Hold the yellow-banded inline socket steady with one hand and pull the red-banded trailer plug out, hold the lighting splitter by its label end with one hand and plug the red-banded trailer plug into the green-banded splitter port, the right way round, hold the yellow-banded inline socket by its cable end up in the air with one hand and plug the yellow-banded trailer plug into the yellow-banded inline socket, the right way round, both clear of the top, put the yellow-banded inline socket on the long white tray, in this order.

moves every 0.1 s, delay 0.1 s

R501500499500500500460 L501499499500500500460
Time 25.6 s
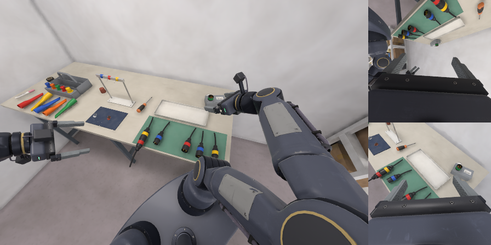C552 R538594354460560569581488557110e539539241 L410599312568555549453481586110e409538222

R498507503499501500460 L502499501501500500460
R493517510497504501460 L504498503501499499460
R485529516495506502500 L506498505502498499460
R478537519494508503460 L508497507503498499460
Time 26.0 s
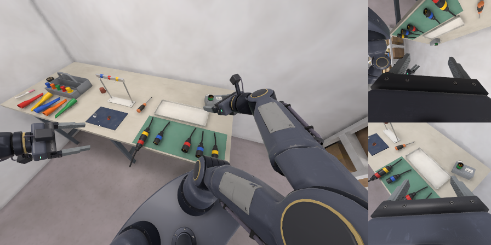C552 R535600358463563569584491554085e540537246 L411599313567554551452480585078e410538222

R472541518493509503473 L509497508503498499500
R467541516493510503500 L510496508503498498500
R463539514494510502500 L510496508503498498500
R461537511494509502500 L510496507503497498500
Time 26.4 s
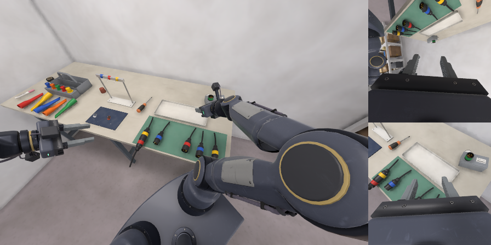C552 R524615364468567567590498544058e543533258 L414598316567550554449478583052e410537221

R458535508494509503500 L509497507503497499500
R457533506495509503500 L509497507503498499500
R457530505496509502500 L509496507503498499500
R456529503495509502500 L509496508503498498500
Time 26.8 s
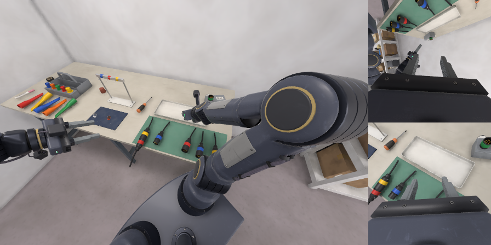C552 R506630368475572565595504532058e546530280 L418597319566547559446475581052e411537221

R454529501495509503500e516523586 L510496507503498498500
R451529499495509503500 L510496507503497498500
R450527497495509502500 L509496507504497499500
R452525496496509502500 L509496507504498499500
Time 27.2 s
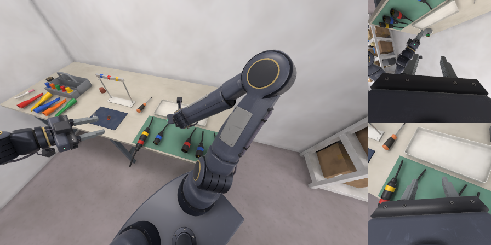C552 R487642368480576562598510519058e550538314 L422595323565542563442473577052e411537220

R451525494496510502500 L510496507503498498500
R452524493496510502500 L509496507503498498500
R451523490496510502500 L509497507503498498500
R451522488496511502500 L509497507503497498500
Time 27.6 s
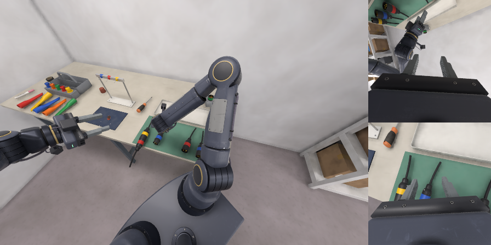C552 R467653366487579559599513504058e536554341 L425594326564538567440471574052e412537221

R452520486496511502500 L510496507503497499500
R452519483495512502500 L510495506504498499500
R456516481495512502500e449530508 L509496506503498499500
R464512482496511501500 L506497505502498499500
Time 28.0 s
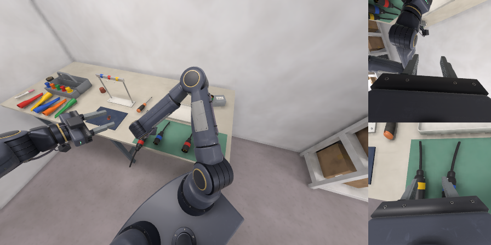C552 R444662359496584555598515484058e508571351 L430593330562533571436469570052e412536221

R476508486498508501500 L506498504502499499500
R487504491499505501500
R495501495 L503499500
hold
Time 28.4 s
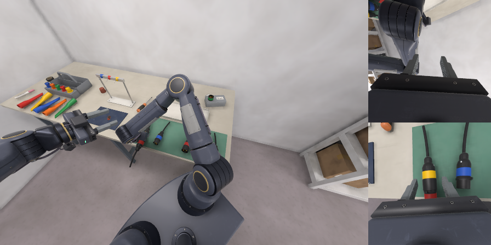C552 R437665355500585553596515475058e499575351 L431592331562531572435469569052e412537222

R500499499
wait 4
L501499499
R501499499
hold
L501499499
hold
R501501501
R501509505
